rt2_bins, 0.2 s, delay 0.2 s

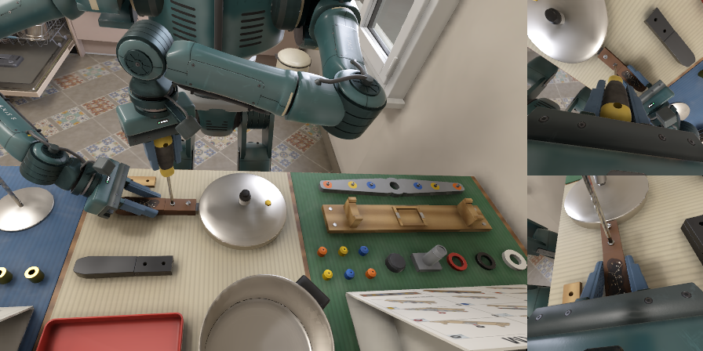R 331 -135 19, 1 81 -59, 100 -1 0, 33. L 331 -92 166, 0 0 -100, 46 -89 0, 32. Base. Camera 725 3 584, -64 16 -75, 8 99 13

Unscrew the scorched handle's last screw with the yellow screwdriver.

0 128 128 128 128 128 128 254 128 128 134 128 128 94 254 128 128 128
